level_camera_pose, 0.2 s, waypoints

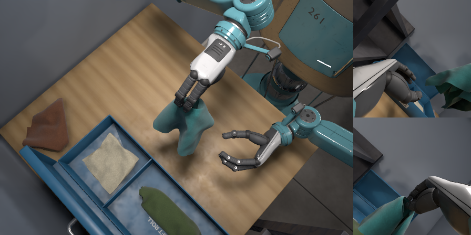R 28 558 201, -42 77 -48, -51 -64 -58, 1, tips 15 41 124, 21 58 125, 4 56 126. L 129 724 148, -98 -1 18, 18 2 98, 33, tips 15 -23 124, 21 -71 125, 4 -71 125. Base. Camera 1773, 1 96 29, 100 -1 0
R507639300458577452449436442001t500500500i500500500m500500500 L532681287402499518518502598033t500500500i500500500m500500500 B500500500

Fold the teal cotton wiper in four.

R507639300456577454447436445000t501517493i499491496m501493496 L530680287400497506506501600032t500499500i500501500
